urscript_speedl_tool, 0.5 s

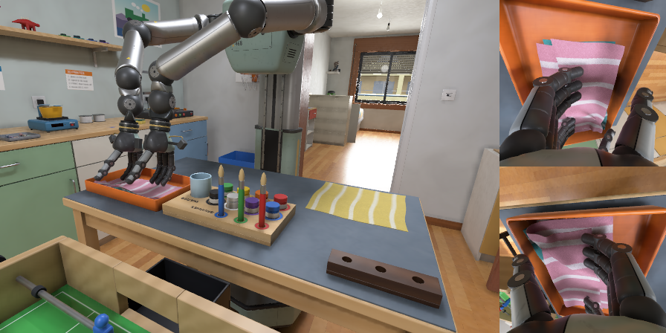R -401 291 819, -9 98 -19, 45 21 87, 83, tips 0 -94 135, 23 7 146, 0 7 146, -23 7 146. L -277 273 750, -9 98 -19, -44 -21 -87, 84, tips 0 93 135, 23 -8 147, 0 -8 146, -23 -8 147. Base. Camera 318, 1 29 96, 100 -2 0

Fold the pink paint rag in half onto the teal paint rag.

speedl(in_tool([0.000, 0.000, 0.000, 0.00, 0.00, 0.00]), a=5) # right
rq_move(85) # right
set_thumb([0.000, 0.000, 0.000]) # right
set_index([0.000, 0.000, 0.000]) # right
set_middle([0.000, 0.000, 0.000]) # right
set_ring([0.000, 0.000, 0.000]) # right
speedl(in_tool([-0.019, 0.063, 0.011, 0.00, 0.00, 0.00]), a=5) # left
rq_move(86) # left
set_thumb([0.000, 0.000, 0.000]) # left
set_index([0.000, 0.000, 0.000]) # left
set_middle([0.000, 0.000, 0.000]) # left
set_ring([0.000, 0.000, 0.000]) # left
set_base([0.000, 0.000, 0.000])
